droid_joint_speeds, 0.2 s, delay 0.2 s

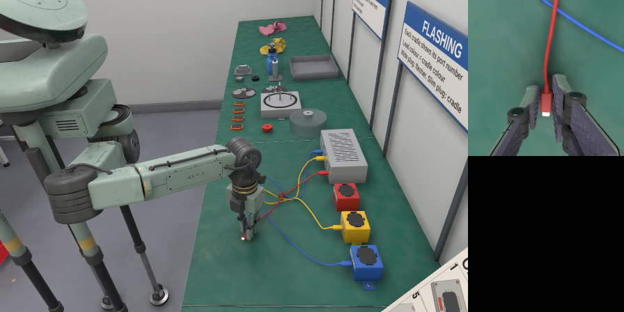R joints 86 108 -90 119 107 -82 155, 601 -177 820, -2 1 -100, 84 -55 -2, 14. Torso joints 580. Base. Camera 653 -841 1525, -8 82 -57, 99 4 -9

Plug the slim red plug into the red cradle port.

[0.02, 0.00, 0.00, 0.02, -0.02, 0.01, 0.00, 0.92, 0.000, 0.000, 0.000, 0.00]
